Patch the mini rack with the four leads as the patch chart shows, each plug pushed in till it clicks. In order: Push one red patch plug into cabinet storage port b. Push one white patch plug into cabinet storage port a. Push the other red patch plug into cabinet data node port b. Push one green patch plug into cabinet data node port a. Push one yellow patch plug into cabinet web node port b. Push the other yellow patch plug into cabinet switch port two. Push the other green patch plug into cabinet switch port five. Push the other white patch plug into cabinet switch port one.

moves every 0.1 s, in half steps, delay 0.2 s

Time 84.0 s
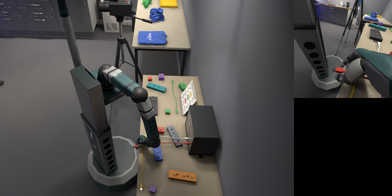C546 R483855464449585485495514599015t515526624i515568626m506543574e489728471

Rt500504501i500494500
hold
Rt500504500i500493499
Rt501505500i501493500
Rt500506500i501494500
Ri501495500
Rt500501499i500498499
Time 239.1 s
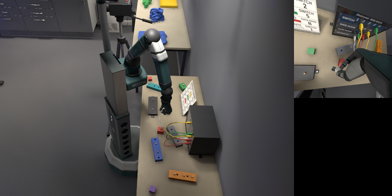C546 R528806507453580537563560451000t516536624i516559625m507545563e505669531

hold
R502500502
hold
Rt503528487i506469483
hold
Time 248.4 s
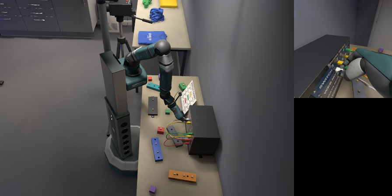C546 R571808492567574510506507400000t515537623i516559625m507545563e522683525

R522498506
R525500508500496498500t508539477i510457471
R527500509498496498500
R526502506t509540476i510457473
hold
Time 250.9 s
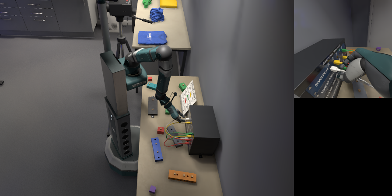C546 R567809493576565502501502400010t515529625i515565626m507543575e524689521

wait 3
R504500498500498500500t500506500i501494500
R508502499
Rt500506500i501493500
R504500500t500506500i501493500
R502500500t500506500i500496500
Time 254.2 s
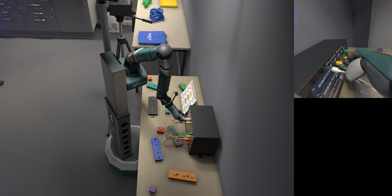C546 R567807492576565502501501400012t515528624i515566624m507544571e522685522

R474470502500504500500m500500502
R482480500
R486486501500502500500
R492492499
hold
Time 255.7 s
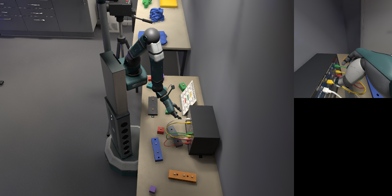C546 R556784483576565493489502401032t515515624i515579625m506544574e503667533

R495488491
R498496496
hold
hold
hold
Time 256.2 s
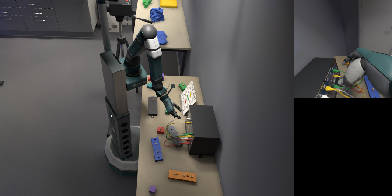C546 R555781480575565491487502401032t515514624i515579625m506544574e500665535

hold
hold
hold
hold
hold
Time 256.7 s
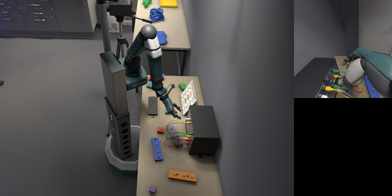C546 R555781480576565491487502401032t515514624i515579625m506544574e500665535

hold
hold
hold
hold
hold
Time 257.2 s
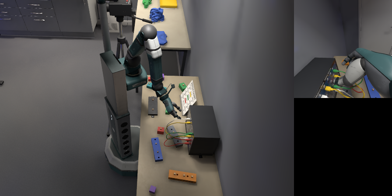C546 R555781480576565491487502401032t515514624i515579625m506544574e500665535

done
